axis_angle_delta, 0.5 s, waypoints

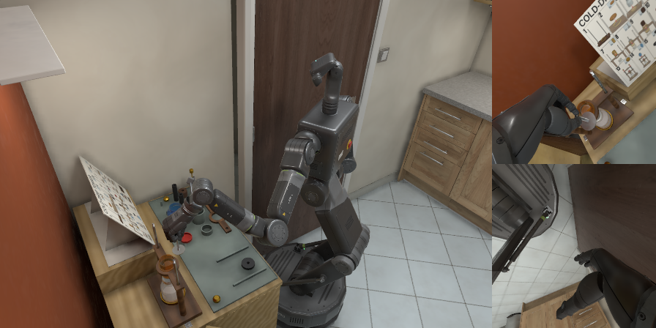R 91 -196 717, -81 -41 -42, 54 -26 -80, 96, tips 15 -12 123, 21 106 124, 4 106 125, -13 107 122, -28 104 102. L 237 706 1095, -1 0 -100, -62 -78 0, 0, tips 15 -37 125, 16 -56 126, 7 -44 66, -10 -42 59, -22 -41 54. Base. Camera -422 1314 2055, 42 -68 -59, -85 -53 0

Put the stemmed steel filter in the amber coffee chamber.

right position: 0.0 0.0 0.0
left position: 2.4 4.2 -1.2; rotation: 0.07 -0.11 -0.99 2.9; thumb: 0.2 -0.8 -0.3; index: 0.1 1.0 -0.3; middle: 0.0 -0.1 -0.3; ring: 0.0 -0.1 -0.3; little: 0.0 -0.1 -0.2
